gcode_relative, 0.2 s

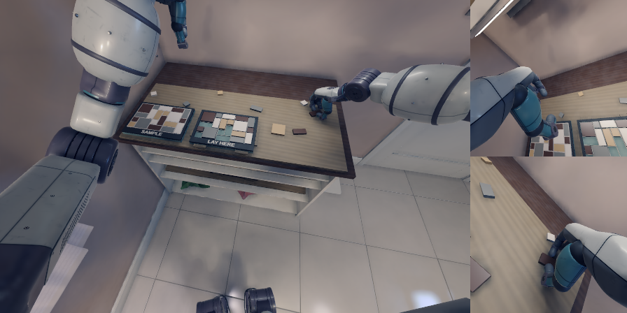R 766 -486 17, -1 0 -100, 99 10 -1, 9, tips 24 37 133, 26 79 135, 9 54 93. L 837 48 336, 0 0 -100, -100 0 0, 33, tips 23 -22 138, 24 -95 140, 9 -54 93. Base. Camera 200 -11 615, 54 -9 -84, -16 -99 0

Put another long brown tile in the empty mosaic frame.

T1 G91 G1 X0.0 Y0.0 Z0.0 A0.0 B0.0 C0.0 S10.3
T1 M100 (thumb) 0.0 0.4 -0.3
T1 M100 (index) -0.1 1.3 -0.2
T2 G91 G1 X0.0 Y0.0 Z0.0 A0.0 B0.0 C0.0 S32.8
